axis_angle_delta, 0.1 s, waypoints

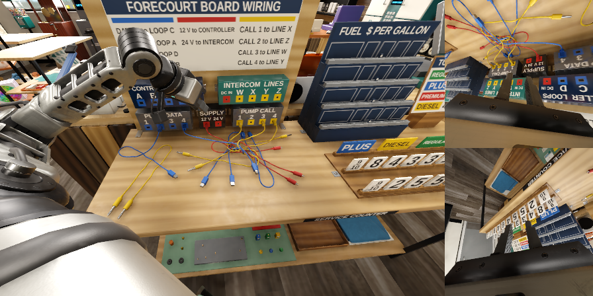R 445 -330 241, 64 0 -77, 0 100 0, 27. L 438 323 240, 65 -2 -76, 3 100 0, 27. Base. Head 32 43. Camera 111 43 471, 62 38 -68, 52 -85 0

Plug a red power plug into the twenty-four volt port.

right position: 0.0 -0.1 0.0
left position: -1.1 -4.0 -0.2; rotation: 0.01 -0.01 -1.00 9.4
base: 0.0 0.0 0.0
head: -0.1 0.0
